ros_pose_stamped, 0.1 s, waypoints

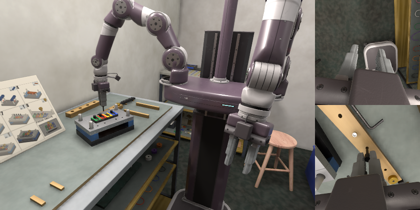R 138 -553 87, 0 0 -100, -45 -89 0, 11. L 423 134 149, 21 -6 -98, -32 -95 -1, 36. Base. Camera 880 113 462, -84 -39 -36, -43 90 3
right_pose: {position: {x: 0.1380, y: -0.5531, z: 0.0873}, orientation: {x: -0.973, y: 0.231, z: 0.001, w: 0.002}}
right_gripper: {position: 0.0106}
left_pose: {position: {x: 0.4234, y: 0.1336, z: 0.1487}, orientation: {x: 0.981, y: -0.160, z: 0.109, w: 0.014}}
left_gripper: {position: 0.0364}
base: {forward: 0.0000, left: 0.0000, turn_left: 0.000}

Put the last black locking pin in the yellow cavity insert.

right_pose: {position: {x: 0.1440, y: -0.5471, z: 0.1286}, orientation: {x: -0.973, y: 0.230, z: 0.000, w: 0.006}}
right_gripper: {position: 0.0067}
left_pose: {position: {x: 0.4232, y: 0.1343, z: 0.1487}, orientation: {x: 0.980, y: -0.163, z: 0.110, w: 0.016}}
base: {forward: 0.0001, left: -0.0002, turn_left: 0.001}
